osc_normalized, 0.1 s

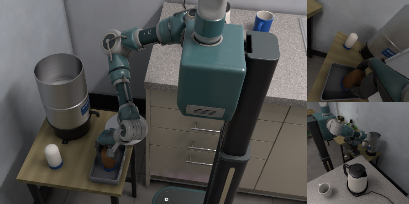R 353 27 84, 0 0 -100, 92 -38 0, 43, tips 16 18 124, 24 76 125, 7 75 125, -10 43 56, -22 42 51. Base. Camera 84 771 1189, 9 -68 -72, -99 -15 2

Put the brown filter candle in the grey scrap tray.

[0.000, 0.000, 0.000, 0.000, 0.000, 0.000, 0.23, -0.006, -0.094, 0.012, 0.006, 0.057, 0.006, 0.005, 0.038, 0.006, 0.000, 0.000, 0.000, 0.000, 0.000, 0.000, 0.000, 0.000, 0.000]
